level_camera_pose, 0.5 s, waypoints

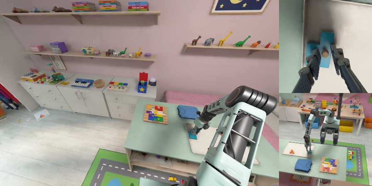R 488 772 434, 0 100 0, 98 0 22, 26. Base. Camera 812, 0 61 79, 100 0 0
R622693359500600500598500522026 B500500500

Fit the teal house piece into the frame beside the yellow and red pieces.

R622693358500600500598500522011
